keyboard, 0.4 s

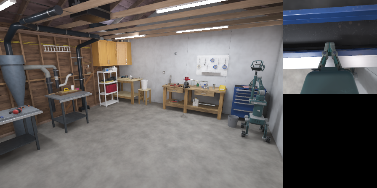R 2812 837 3709, 31 82 48, 85 0 -53, 0. Base. Camera 932, 0 24 97, 100 1 0

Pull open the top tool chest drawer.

> a44 s67 k2 j2
